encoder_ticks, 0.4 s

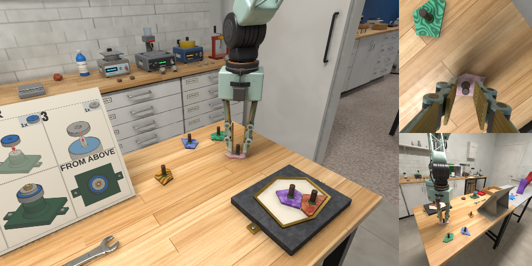R joints 16 49 89 0 42 32, 860 -238 45, 0 0 -100, -74 -67 0, 31. Torso joints 144. Camera 390 223 446, 73 -49 -48, -57 -82 -3
2231,2605,3066,2050,2525,2409,31,144

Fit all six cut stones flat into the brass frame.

2231,2607,3068,2050,2518,2409,31,144
